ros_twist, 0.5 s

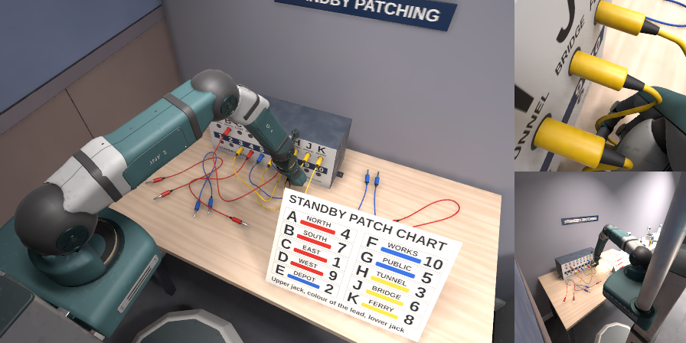R 653 -176 47, 43 48 -76, -14 -80 -59, 2, tips 18 34 106, 21 57 108, 6 45 63. Base. Camera -69 -433 963, 58 30 -76, 42 -91 -5

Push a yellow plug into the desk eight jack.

twist: {linear: {x: 0.000, y: -0.001, z: 0.003}, angular: {x: 0.00, y: 0.00, z: 0.00}}
gripper: {position: 0.000}
thumb: {thumb_x: -0.001, thumb_y: -0.008, thumb_z: 0.004}
index: {index_x: -0.001, index_y: 0.006, index_z: 0.005}
middle: {middle_x: 0.000, middle_y: 0.000, middle_z: 0.000}
cmd_vel: {linear: {x: 0.000, y: 0.000}, angular: {z: 0.000}}
